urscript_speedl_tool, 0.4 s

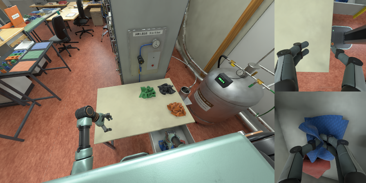R 277 1017 140, 6 98 -18, -33 19 92, 0, tips 0 -7 142, 12 6 145, -12 5 145. L -204 705 239, 38 92 5, 21 -3 -98, 62, tips 0 40 146, 12 -39 147, -12 -39 147. Base. Head -12 52. Camera 1649, 0 79 61, 100 0 0

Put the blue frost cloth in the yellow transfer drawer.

speedl(in_tool([-0.002, -0.004, 0.015, -0.41, -0.01, 0.00]), a=5) # right
rq_move(255) # right
set_thumb([0.000, 0.000, 0.000]) # right
set_index([0.000, 0.000, 0.000]) # right
set_middle([0.000, 0.000, 0.000]) # right
speedl(in_tool([0.000, 0.000, 0.000, 0.00, 0.00, 0.00]), a=5) # left
rq_move(129) # left
set_thumb([0.000, 0.000, 0.000]) # left
set_index([0.000, 0.000, 0.000]) # left
set_middle([0.000, 0.000, 0.000]) # left
set_base([0.000, 0.000, 0.000])
set_head([0.00, 0.00])
